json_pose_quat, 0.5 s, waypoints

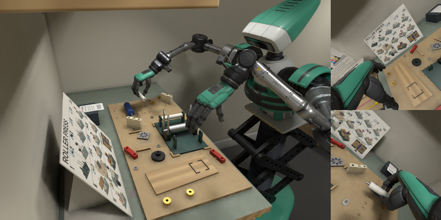R 634 -293 923, 21 1 -98, 97 11 21, 14, tips 15 30 124, 24 59 125, 6 59 125, -10 42 57, -22 41 51. L 558 236 1041, 0 0 -100, -100 0 0, 96, tips 15 12 123, 21 -106 124, 4 -106 125, -12 -107 122, -28 -104 102. Base. Camera 898 767 1415, -31 -82 -47, -94 35 1
{"right": {"position": [0.634, -0.293, 0.923], "rotation": [0.076, 0.661, 0.742, 0.077], "gripper": 0.014, "thumb": [0.015, 0.030, 0.124], "index": [0.024, 0.059, 0.125], "middle": [0.006, 0.059, 0.125], "ring": [-0.010, 0.042, 0.057], "little": [-0.022, 0.041, 0.051]}, "left": {"position": [0.558, 0.236, 1.041], "rotation": [0.001, 0.707, -0.707, -0.001], "gripper": 0.096, "thumb": [0.015, 0.012, 0.123], "index": [0.021, -0.106, 0.124], "middle": [0.004, -0.106, 0.125], "ring": [-0.012, -0.107, 0.122], "little": [-0.028, -0.104, 0.102]}, "base": [0.000, 0.000, 0.000]}

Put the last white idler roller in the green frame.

{"right": {"position": [0.588, -0.137, 0.965], "rotation": [0.042, 0.402, 0.913, 0.046], "gripper": 0.000, "thumb": [0.017, 0.045, 0.119], "index": [0.022, 0.051, 0.122], "middle": [0.005, 0.052, 0.122], "little": [-0.021, 0.040, 0.051]}, "left": {"position": [0.558, 0.237, 1.041]}}
